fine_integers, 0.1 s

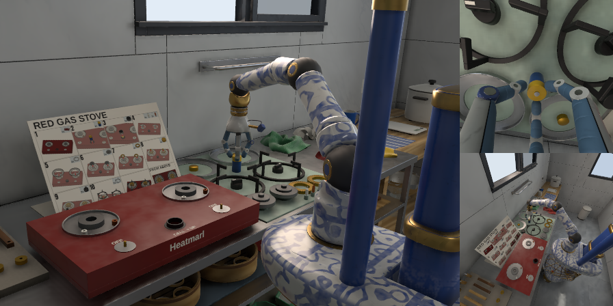R 616 -220 68, 0 0 -100, 26 96 0, 35, tips 0 -26 146, 21 12 147, -23 13 146. Base. Camera -424 904 576, 66 -69 -31, -71 -70 4
61579,-22020,6781,-4168,-31128,40,3516,0,-2625,14627,2092,1229,14688,-2267,1320,14622,0,0,0

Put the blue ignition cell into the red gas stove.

61579,-22020,6784,-4140,-31132,46,2734,0,-2225,14627,1592,929,14588,-1967,1120,14622,-15,10,3
